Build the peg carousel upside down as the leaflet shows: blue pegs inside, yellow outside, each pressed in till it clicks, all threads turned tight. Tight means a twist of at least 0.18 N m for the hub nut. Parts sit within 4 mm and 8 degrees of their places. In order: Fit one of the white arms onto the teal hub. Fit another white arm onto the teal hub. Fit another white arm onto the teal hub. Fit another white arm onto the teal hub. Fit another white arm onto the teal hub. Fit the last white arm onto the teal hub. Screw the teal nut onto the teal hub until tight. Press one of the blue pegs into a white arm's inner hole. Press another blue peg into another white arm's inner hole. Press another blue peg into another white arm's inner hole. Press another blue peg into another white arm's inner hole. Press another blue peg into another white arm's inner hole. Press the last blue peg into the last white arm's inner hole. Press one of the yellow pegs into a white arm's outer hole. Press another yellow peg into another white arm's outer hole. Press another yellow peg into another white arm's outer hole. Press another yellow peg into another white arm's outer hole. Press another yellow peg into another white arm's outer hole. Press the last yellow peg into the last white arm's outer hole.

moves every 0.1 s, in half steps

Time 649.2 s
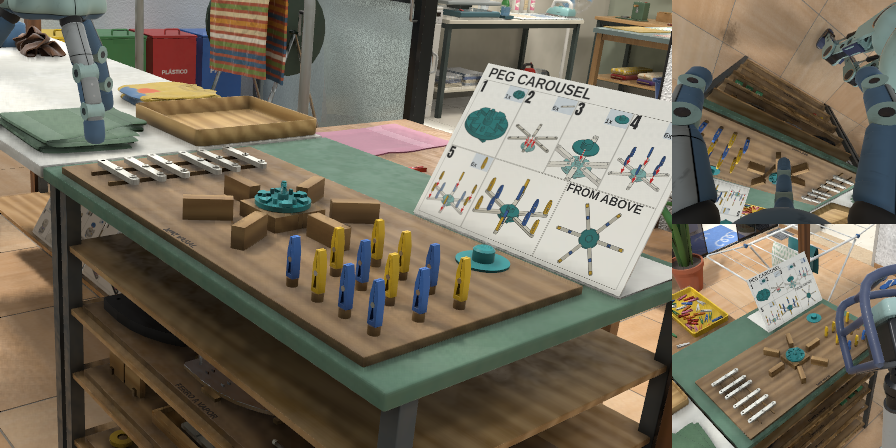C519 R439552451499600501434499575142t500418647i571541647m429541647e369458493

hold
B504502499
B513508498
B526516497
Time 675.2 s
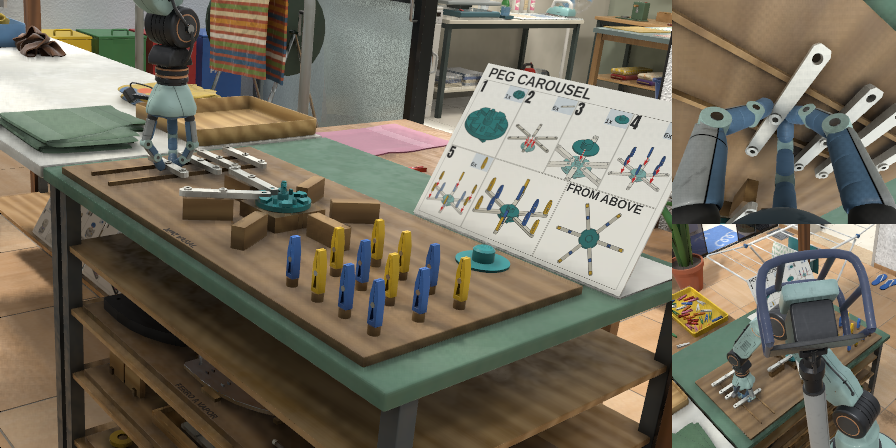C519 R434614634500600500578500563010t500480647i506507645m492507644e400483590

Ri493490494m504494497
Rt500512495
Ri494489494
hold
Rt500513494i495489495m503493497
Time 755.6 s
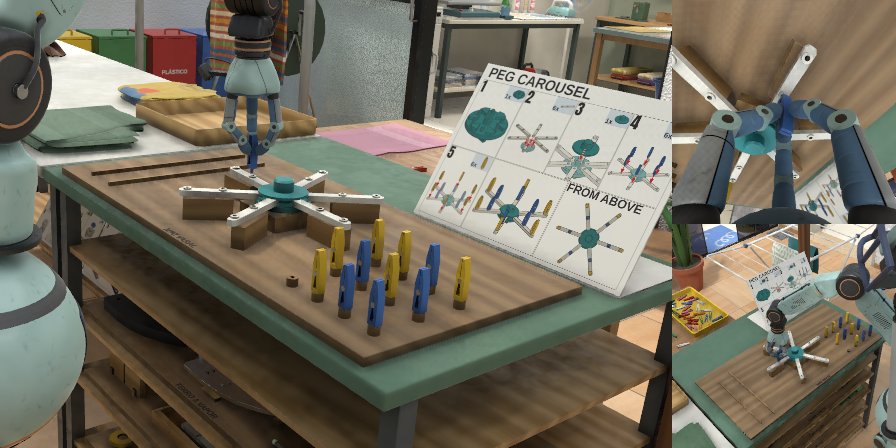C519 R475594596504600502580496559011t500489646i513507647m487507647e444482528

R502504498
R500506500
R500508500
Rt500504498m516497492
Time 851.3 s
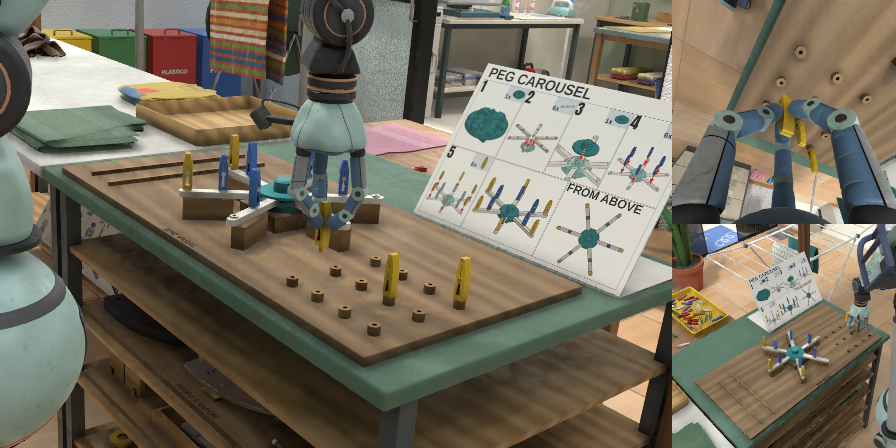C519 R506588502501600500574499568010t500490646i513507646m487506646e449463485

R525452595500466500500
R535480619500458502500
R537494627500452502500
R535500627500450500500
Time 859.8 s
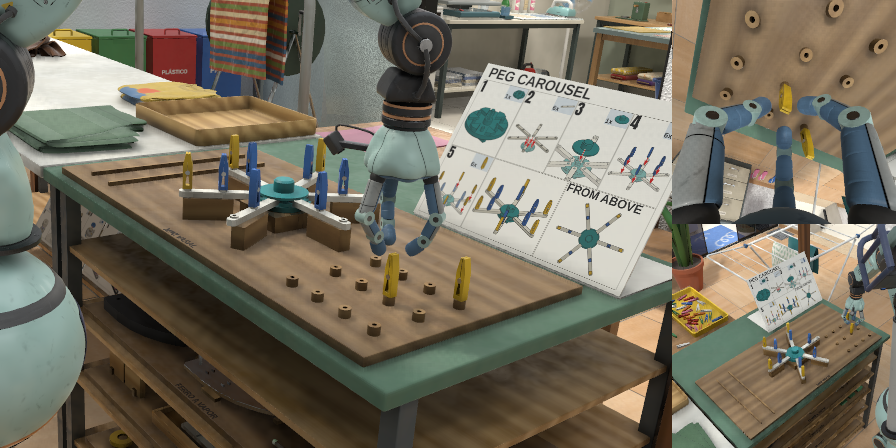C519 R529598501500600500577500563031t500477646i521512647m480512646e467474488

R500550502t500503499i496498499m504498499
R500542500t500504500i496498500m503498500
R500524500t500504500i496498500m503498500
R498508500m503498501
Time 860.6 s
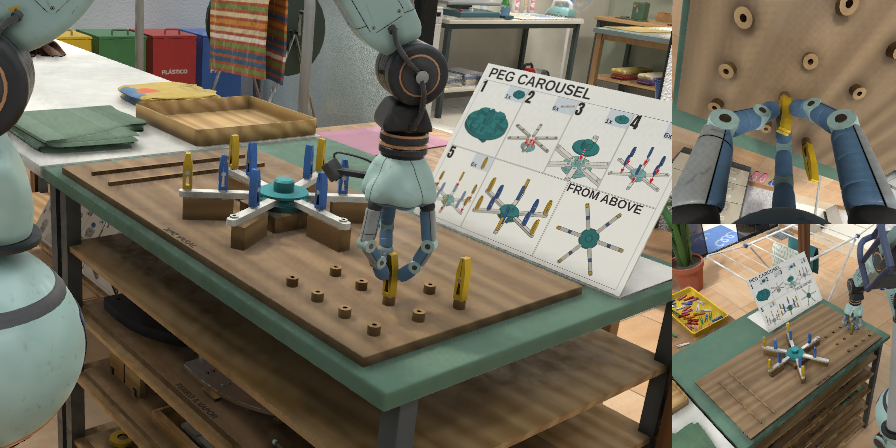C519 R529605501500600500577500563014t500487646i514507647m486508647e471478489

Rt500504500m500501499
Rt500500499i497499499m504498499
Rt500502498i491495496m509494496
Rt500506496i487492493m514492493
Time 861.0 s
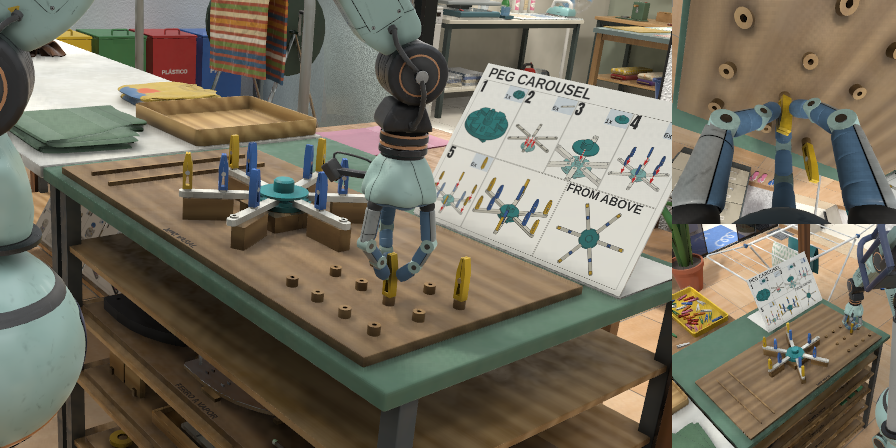C519 R529606501500600500577500563012t500488646i513507647m486507647e471478489

Rt500509496i485492492m515492492
Ri486494493m514494493
hold
Rm514494493
hold
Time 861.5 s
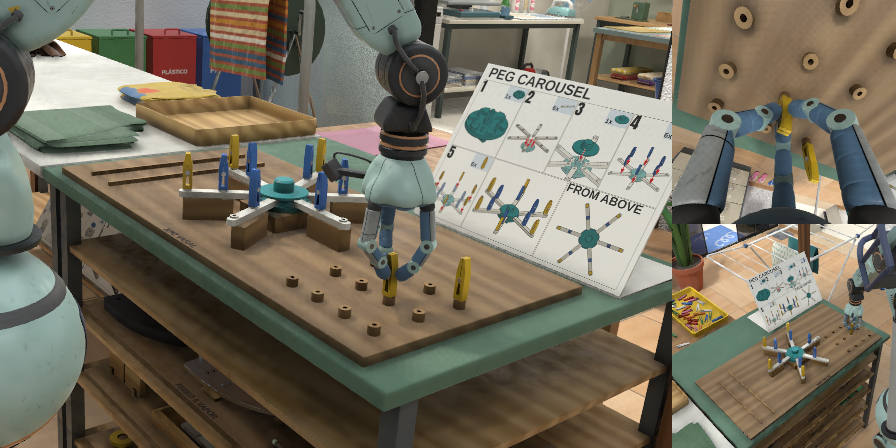C519 R529606501500600500577500563011t500489646i513506646m487506647e471478489

R500496500
R500478500
R498454500500502500500
R496424502500508500500
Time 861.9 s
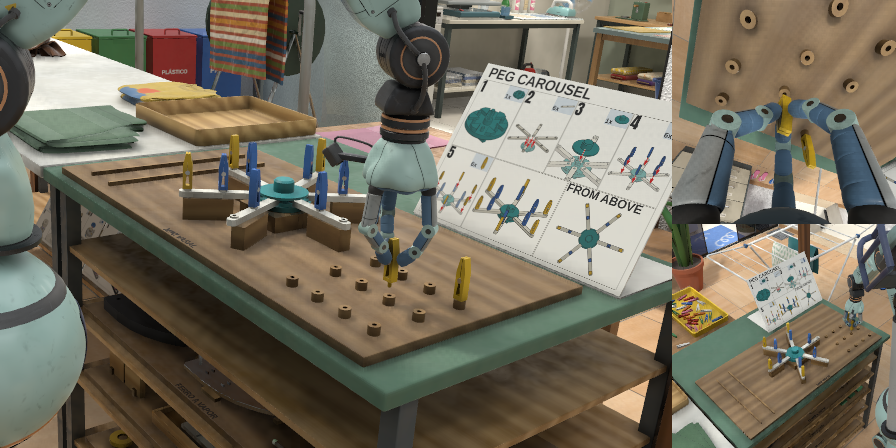C519 R529599501500600500578500562011t500489646i513506646m487506647e469475488

R488406508500516500500
R457420533500530500500
R424452558500546500500
R406480574500558502500
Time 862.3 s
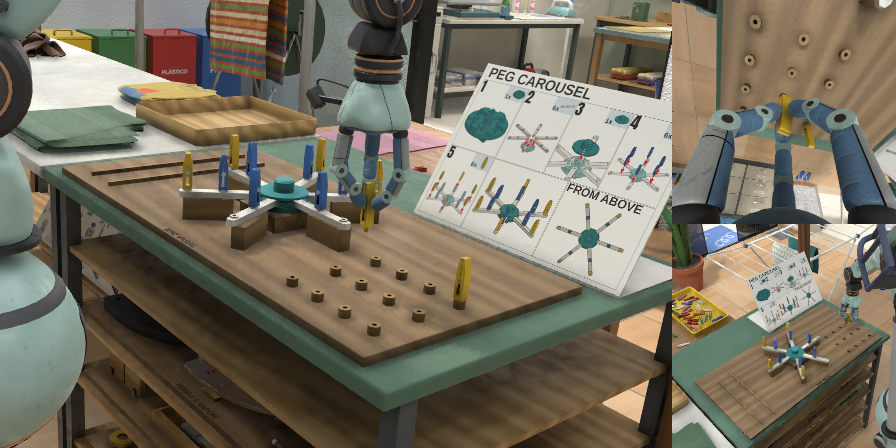C519 R517584510501600500592499539011t500489646i513506646m487506647e455466488

R398494579502566502500
R398500579502568502500
R398502579502568502500
R396502579502566502500i485495493m515495493
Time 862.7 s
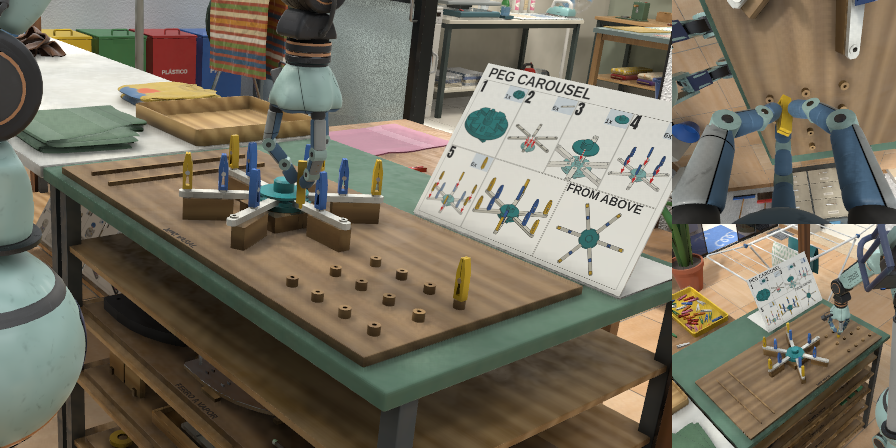C519 R495584527501600499599499490011t500489646i513506647m487506647e443462491

R398502579502560502500
R406508574502548502500
R416516566502534502500
R445528543502518502500
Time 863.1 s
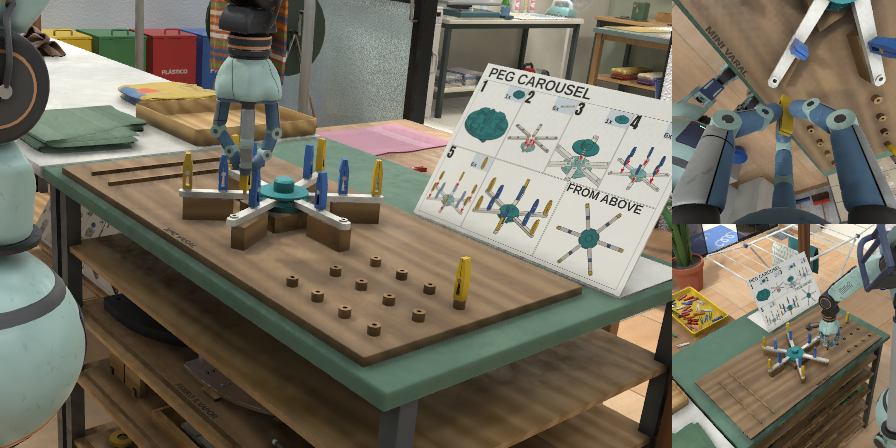C519 R476586541501600499591499459011t500489645i513507647m487507647e437461494

R475536519
R492526508
hold
hold
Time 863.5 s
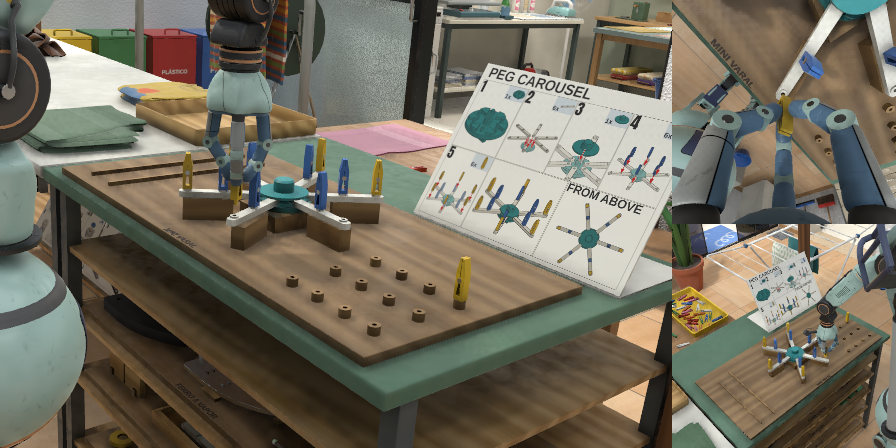C519 R474590543500600499591500458011t500489645i513507647m487507647e438462497

hold
R498508498502504498500
R496516498502506498500
R498516498500504498500
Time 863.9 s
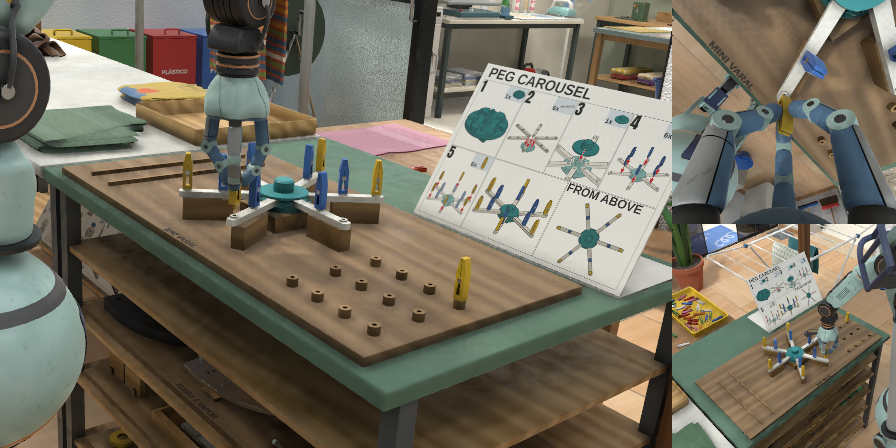C519 R474592542501600500590499456011t500489645i513507647m487507647e438462498

R500512500
R500508500
R500506498
R500506496
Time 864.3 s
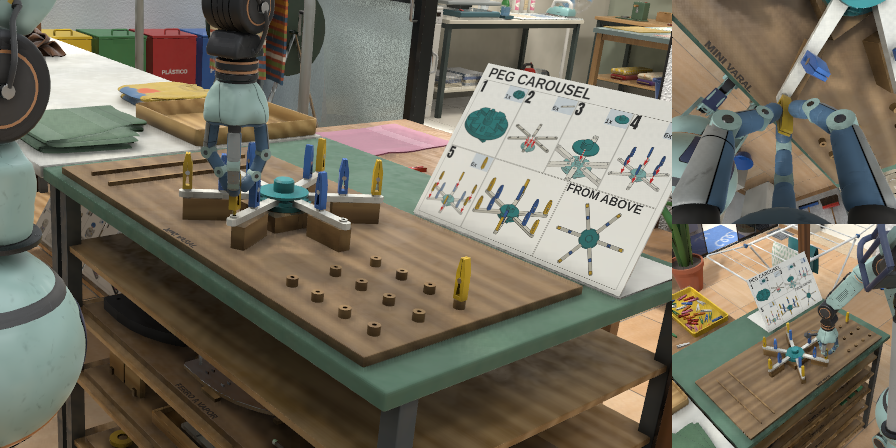C519 R474594542502600500590499456010t500489645i513507647m487507647e439463499

hold
R500506500
R500508500
hold
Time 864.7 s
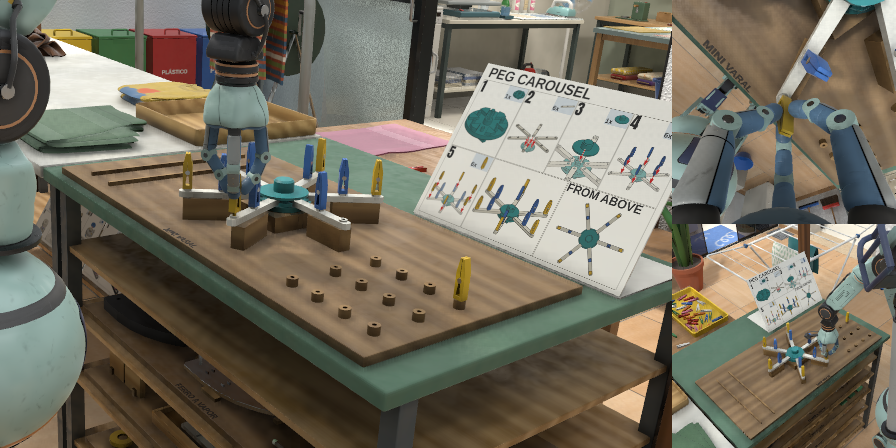C519 R474595542502600500590499455010t500490645i513507647m487507647e440463499

hold
R498508502498500498500t500507496i482493490m518493490
R498512502498500496500t500511494i478491486m523491486
R498514502i477490486
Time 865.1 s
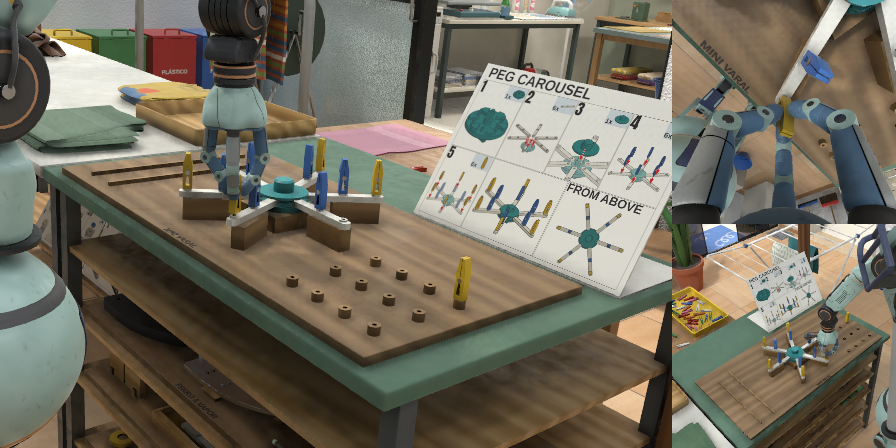C519 R474596542504600499589497455009t500491645i512506646m488507646e440464500

R498516500m523491486
R500518500i478491487
R500520500
Ri477492487
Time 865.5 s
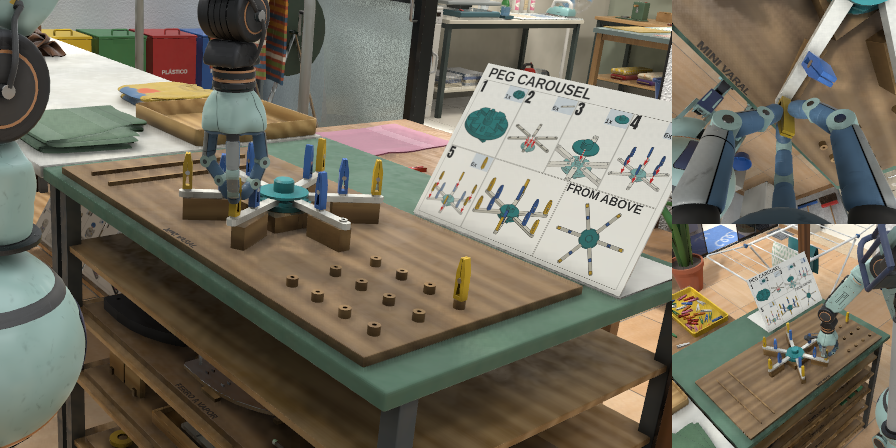C519 R474597542504600499589496455009t500491644i513506646m488507646e440464501

Rt500512493i479489487m521488487
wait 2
R500504500
R500498500
R504498498
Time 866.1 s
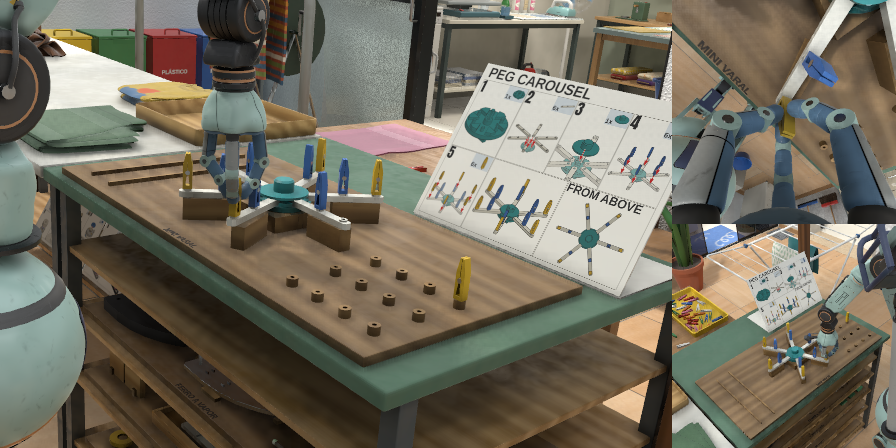C519 R474597542504600499589496456008t500491644i513505646m488506646e440464501

R506498498
R508500496
R508500496
hold
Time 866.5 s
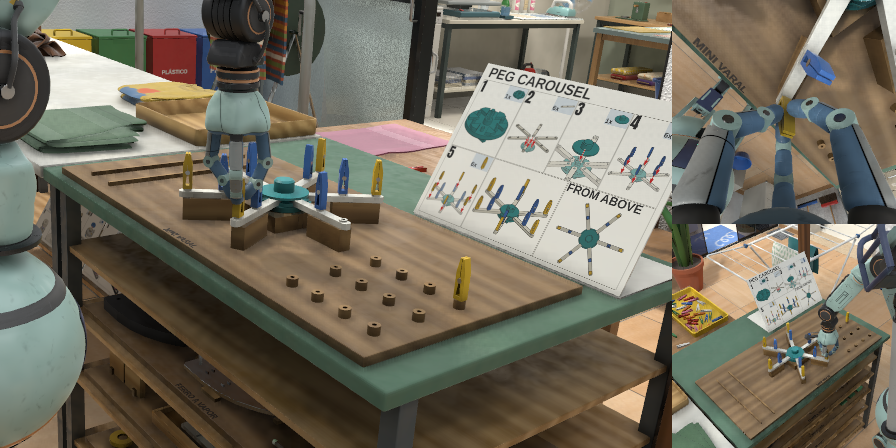C519 R475597541503600499590497456008t500491644i513505646m488506646e441464500

Ri478492487
hold
Rt500508496i483494491m516491491
Rt500503499i494498498m506497498
Rt500499500i501500500m499500500
Rt500497500i503501500m498501500
Rt500495499i504502499m496502499
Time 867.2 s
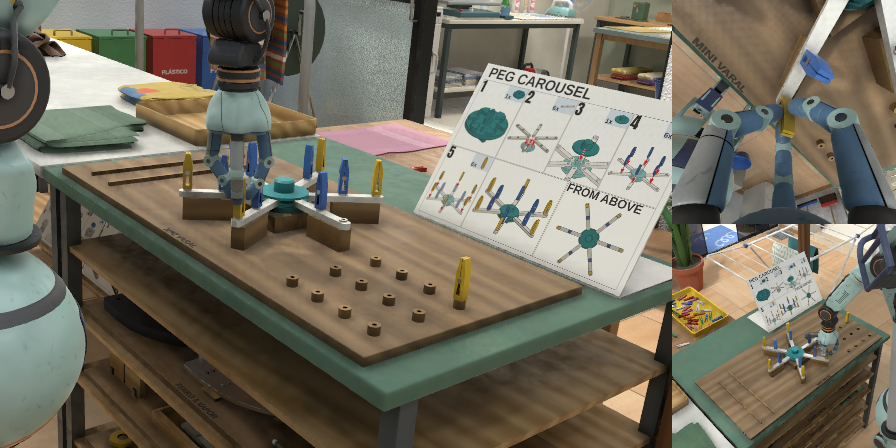C519 R475597541503600499590497456013t500489645i515506647m486507647e441464500

Rt500489501i507506499m493505499
Rt500490502i505505500
Rt500493502
Rt500497501m499501501
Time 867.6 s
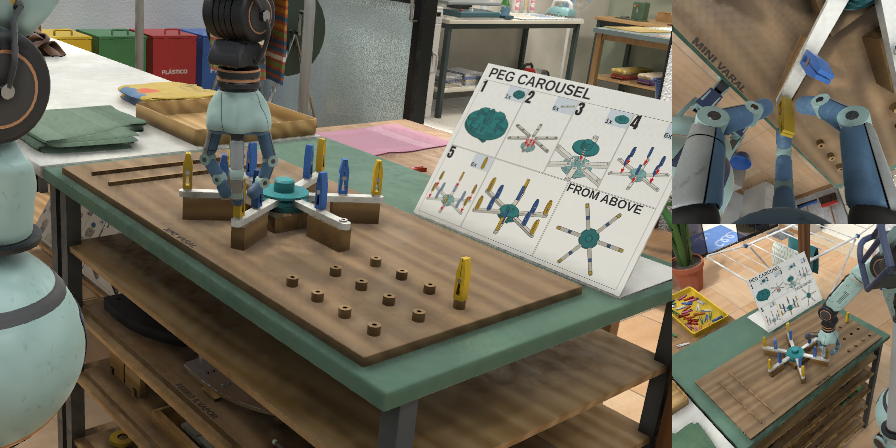C519 R475597541503600499590497456030t500478646i521511646m479512646e441464500

Ri500501500
R500496500t500499500
R500476500
R504456498
